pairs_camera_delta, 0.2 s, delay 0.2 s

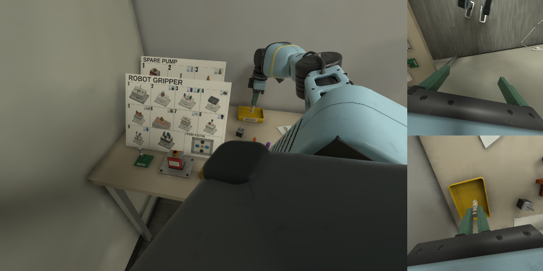R 248 -165 823, -1 74 68, -19 66 -73, 11. L -317 156 179, 0 74 67, -56 56 -61, 110. Base. Head -56 42. Camera 531, 0 -74 -67

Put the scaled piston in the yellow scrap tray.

R: position x=+0 y=+5 z=+5 grip=-3 | L: position x=+0 y=+0 z=+0
